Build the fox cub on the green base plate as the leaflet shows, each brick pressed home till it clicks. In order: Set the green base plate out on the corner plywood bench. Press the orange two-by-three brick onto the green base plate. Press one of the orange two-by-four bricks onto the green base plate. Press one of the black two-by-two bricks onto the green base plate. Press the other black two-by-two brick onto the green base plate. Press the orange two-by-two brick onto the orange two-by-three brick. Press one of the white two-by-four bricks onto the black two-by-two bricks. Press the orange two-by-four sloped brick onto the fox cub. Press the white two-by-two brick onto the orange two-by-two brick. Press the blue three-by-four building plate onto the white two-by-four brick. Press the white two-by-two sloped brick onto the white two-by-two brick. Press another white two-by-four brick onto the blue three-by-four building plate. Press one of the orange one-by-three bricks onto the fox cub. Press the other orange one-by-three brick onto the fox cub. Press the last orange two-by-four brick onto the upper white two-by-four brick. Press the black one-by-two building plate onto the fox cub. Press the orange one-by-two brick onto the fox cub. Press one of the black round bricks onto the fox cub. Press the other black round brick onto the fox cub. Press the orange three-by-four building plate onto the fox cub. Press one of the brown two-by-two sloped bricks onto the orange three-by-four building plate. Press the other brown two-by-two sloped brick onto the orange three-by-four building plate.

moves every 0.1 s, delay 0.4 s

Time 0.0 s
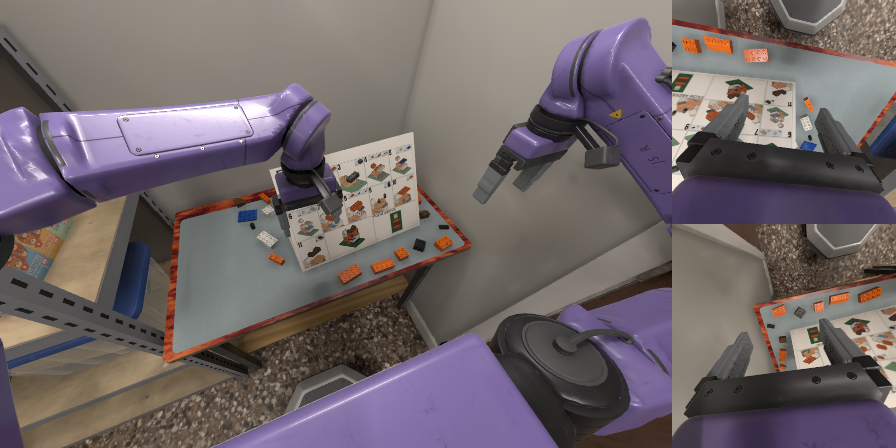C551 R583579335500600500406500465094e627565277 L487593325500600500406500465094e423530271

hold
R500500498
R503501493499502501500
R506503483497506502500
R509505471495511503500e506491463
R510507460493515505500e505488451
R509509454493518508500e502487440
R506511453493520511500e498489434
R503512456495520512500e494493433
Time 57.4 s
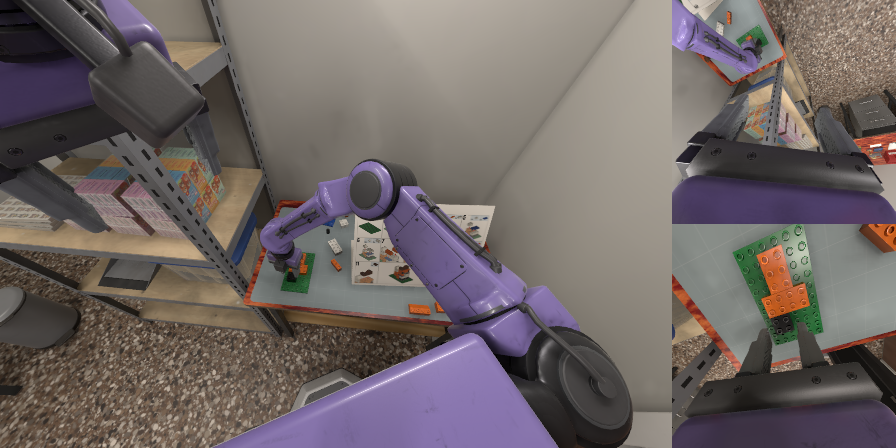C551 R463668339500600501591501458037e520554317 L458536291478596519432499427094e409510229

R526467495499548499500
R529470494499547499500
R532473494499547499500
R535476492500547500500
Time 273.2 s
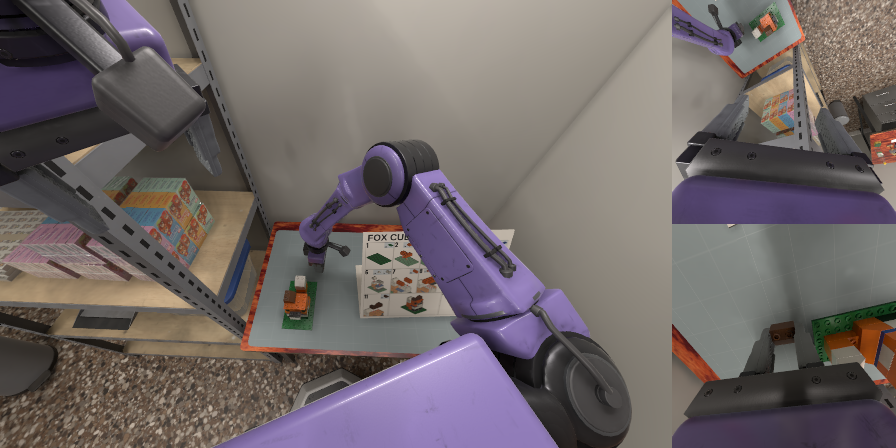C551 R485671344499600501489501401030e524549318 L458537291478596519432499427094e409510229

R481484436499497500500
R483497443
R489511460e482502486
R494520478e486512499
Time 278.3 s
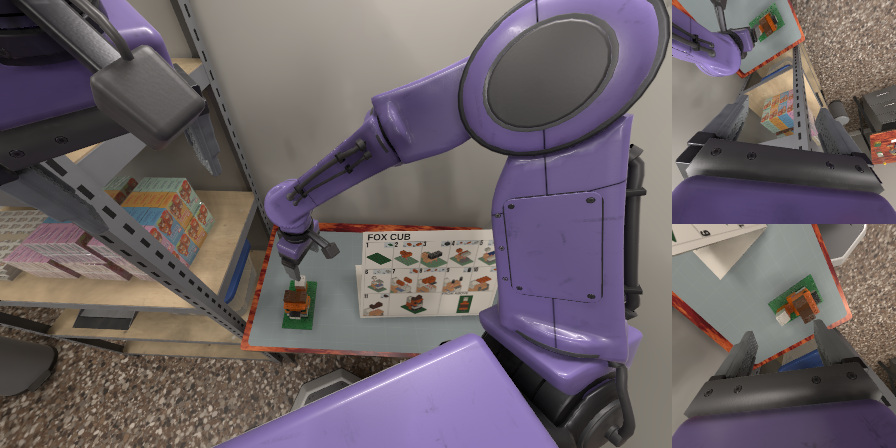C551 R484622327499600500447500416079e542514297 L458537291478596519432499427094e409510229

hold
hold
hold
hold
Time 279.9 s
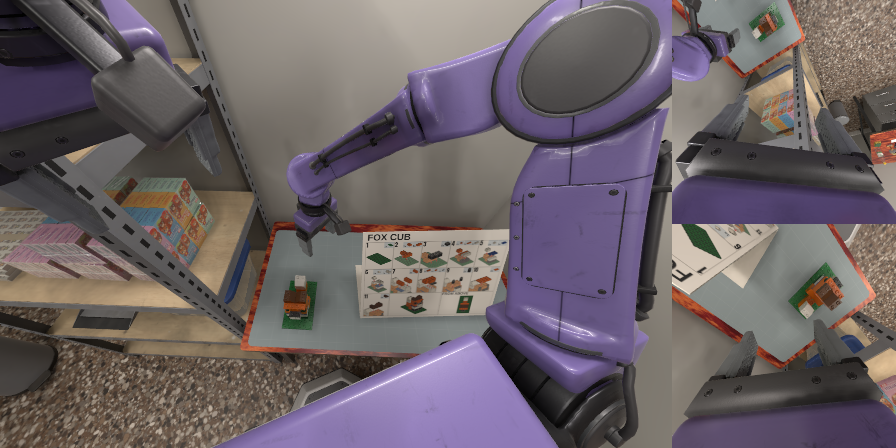C551 R489621334500600500439500421079e545514298 L458537291478596519432499427094e409510229

done
